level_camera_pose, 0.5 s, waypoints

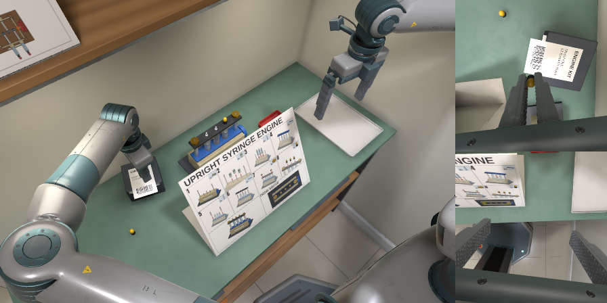R 296 611 563, 0 100 0, 87 0 49, 128. L -249 805 457, 0 100 0, -65 0 76, 12. Base. Camera 977, 0 83 56, 100 0 0
R574653391500600500587500549128 L438701364500600500435500576012 B500500500

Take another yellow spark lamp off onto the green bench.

L418717346500600500435500576000
